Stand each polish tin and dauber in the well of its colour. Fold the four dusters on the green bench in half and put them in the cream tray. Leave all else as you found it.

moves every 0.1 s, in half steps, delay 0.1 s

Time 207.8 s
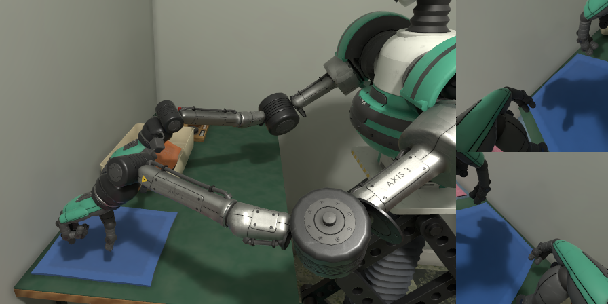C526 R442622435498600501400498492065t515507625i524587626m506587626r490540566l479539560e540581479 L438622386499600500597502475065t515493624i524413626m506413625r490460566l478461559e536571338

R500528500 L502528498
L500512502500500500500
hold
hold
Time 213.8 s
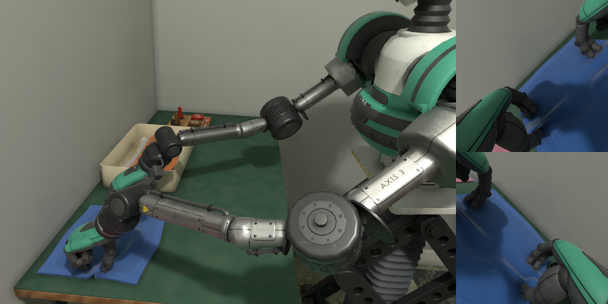C526 R442636433500600500400499491028t515529623i524574625m506570624r490540564l479539557e541582477 L438636387499600500597501475028t515471623i524427625m506430624r490459558l479460552e537574343

R500508502t501509498i499492499m500495499r500500497 Lt501488497i499510498m500506499r500499499
R502508502i499491499m500495499l500500498 Lt501489497i499510498m500506499r499499499l500499499
Rt500505499r500500497l500500498 Li499511498
Rt500505499i499492499m500495500l500501498 Lt500495499m500504499
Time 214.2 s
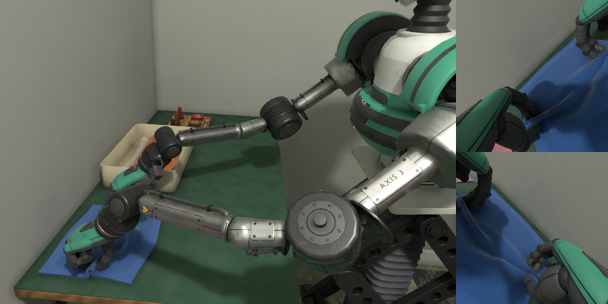C526 R442636433499600500400499491015t516538621i523571625m506565623r490540561l479539555e541582477 L438636387499600500597501475012t516460621i523431625m506436623r490458557l478459551e537575343

R504510503t500506499i499492499r500501497l500501498 L505510497i499509498
Rt500506498m500495499l500501498 Lt500496499i499509498m500504499r500499499
Rt500507498i500492499m500494499
Rr499501499l500501499 Lt500496499
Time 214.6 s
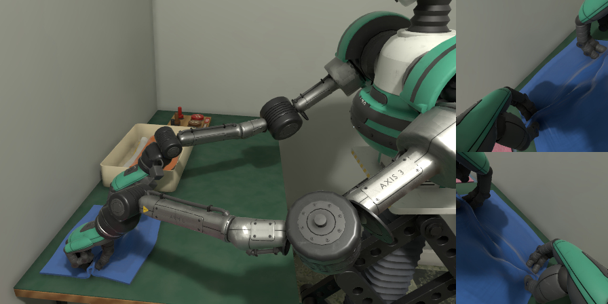C526 R442636433499600500400499491011t516539621i523568625m506563624r490541557l479540552e541582477 L438636387499600500597501475007t516458621i523434624m507438623r490457556l478458551e537575343

R504508503t500507498 L503512496i499508499m499504500
Rt500508497i499492498m499494498r500501499l500501499 Lt500495499
Rr500501499 Li499509498m500504499
R502510502t501508497m500494498r500502499 L505512495t500493498i499509498m500505498
hold
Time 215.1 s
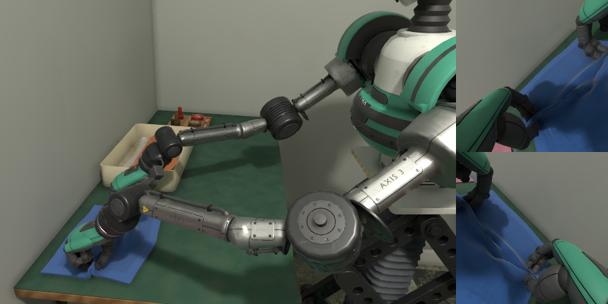C526 R442636433499600500400499491008t516540622i524564624m506562624r490543556l478542551e541582477 L438636387499600500597501475005t516458621i523436625m506440624r490457556l478458551e537575343

Rm500494498 L505510495i499510498
Lt500493497m500505498
Lm500506498
Lt500492497
hold
Li499510497
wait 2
R502504502 L505508497
R502498502 L505502497
R502488502 L503490496
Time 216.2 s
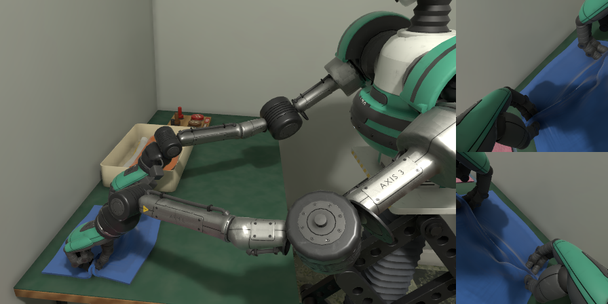C526 R442635433500600500400500491007t516540622i523563624m506561624r490543556l478542551e541582477 L438636387499600500597501475004t517458622i524438625m507440624r490457556l478458551e537575343

R502476500i499495499 L503478496
R502464500t500508497m500495498 L502464498
R504458501m500495498 L504456501m499506498
R504456501 L504456499
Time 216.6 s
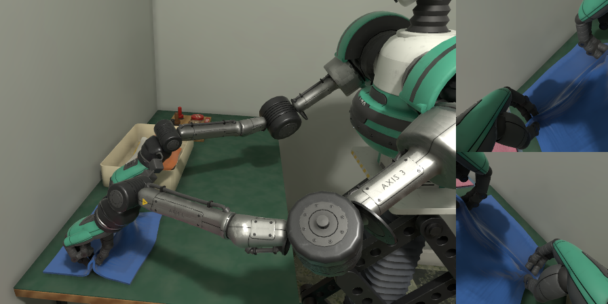C526 R443629433500600500400500491006t517541621i523562624m506560624r490543556l478542551e540582478 L438630387500600500597500475004t516458622i524439625m506440624r490457556l478458551e537573341

R506458501 L504458499
R506458499t500509497i500495498 L506458501
R508458499 L506458501
R508456501i499495499m499494498 L508458501
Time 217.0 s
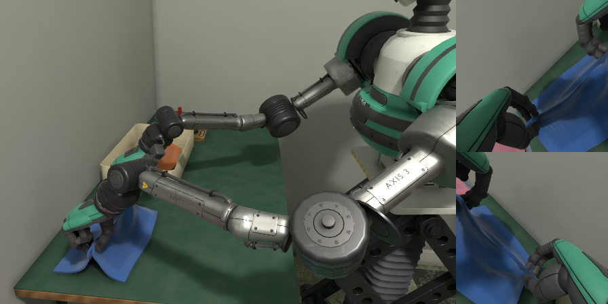C526 R444621433500600500400500491005t517541622i524562624m506560624r490543556l478542551e540582479 L439621387500600499597500475004t516458622i524440625m506440624r490457556l478458551e537571338

R510458503 L510458503
R509460505 L511458506
R511460508i499494498m500494498e493490523 L513458508
R513460508e491484531 L515460510
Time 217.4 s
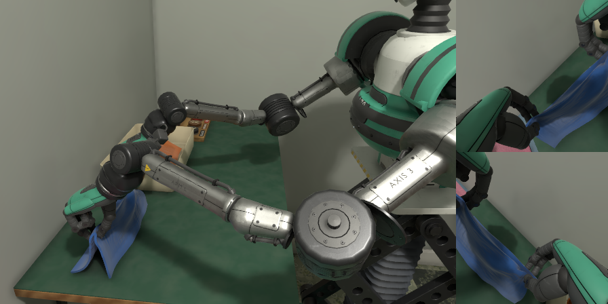C526 R446612434500600500400500491005t517541622i523562625m506560624r490543556l478542551e539581482 L441612388500600500597500475004t516458622i524440625m506440624r490457556l478458551e537569336

R517462511t500510497e493486531 L515462510
R517462511e496488530 L515462510
R516462513e493486531 L517462511
R516462513m500493497e494486527 L516462513
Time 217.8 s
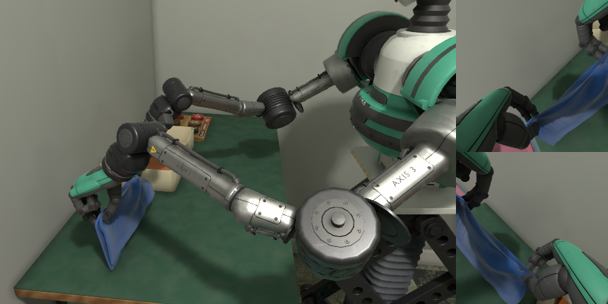C526 R449604436500600500400500491005t517541622i523562624m506560625r490543556l478542551e538578489 L445605390500600499597500475004t516458622i524440625m506440624r490457556l478458551e537568334

R516462513i500493498 L516462513
R517462511t500510496 L516462513
R516462513 L516462513
R516464513 L516462513e495484495
